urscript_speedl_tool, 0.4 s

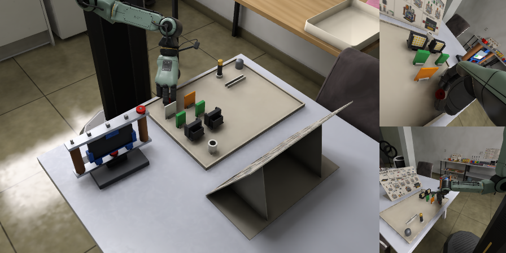R -62 989 1123, 0 100 0, -15 0 -99, 37, tips 19 28 149, 31 84 150, 8 84 150, -13 48 80. Base. Camera 1778, 0 71 70, 100 -1 0

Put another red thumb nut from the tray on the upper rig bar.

speedl(in_tool([0.001, 0.001, 0.002, 0.00, 0.00, 0.00]), a=5)
rq_move(193)
set_thumb([0.001, 0.012, 0.000])
set_index([0.000, -0.015, 0.000])
set_middle([0.001, -0.013, 0.000])
set_ring([0.000, 0.000, 0.000])
set_base([0.000, 0.000, 0.000])
